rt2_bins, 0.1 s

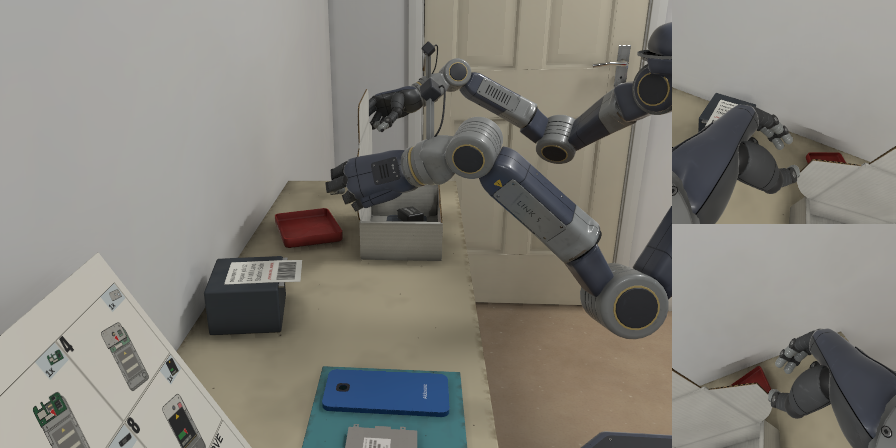R 675 -270 1033, 36 79 -50, 91 -42 0, 30, tips 15 24 124, 24 69 125, 6 69 125, -10 40 66, -21 39 60. L 673 141 1032, 37 -78 -50, -91 -43 0, 29, tips 15 -24 125, 23 -69 125, 7 -69 125, -10 -40 66, -21 -39 60. Base. Camera 558 1099 1343, 14 -92 -37, -99 -14 -4

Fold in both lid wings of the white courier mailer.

0 128 139 128 128 128 128 174 128 128 128 128 128 128 128 128 128 128 128 128 128 128 128 128 117 128 128 128 128 176 128 128 128 128 128 128 128 128 128 128 128 128 128 128 128 128 128 128
